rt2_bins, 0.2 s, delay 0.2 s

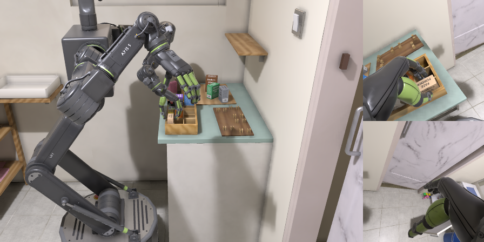R 318 -444 343, -1 0 -100, 79 -62 0, 96, tips 15 -12 123, 21 106 124, 4 106 125, -13 107 122, -28 104 102. L 334 -43 75, -1 -25 -97, -98 20 -4, 34, tips 16 -23 124, 23 -72 126, 5 -72 125, -10 -40 67, -22 -39 60. Base. Camera 187 -1338 708, 13 88 -45, 99 -15 0

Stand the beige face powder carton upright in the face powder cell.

0 128 128 128 128 128 128 0 128 128 128 128 128 128 128 128 128 128 128 128 128 128 128 128 128 131 128 128 128 167 128 128 128 128 128 128 128 128 128 128 128 128 128 128 128 128 128 128
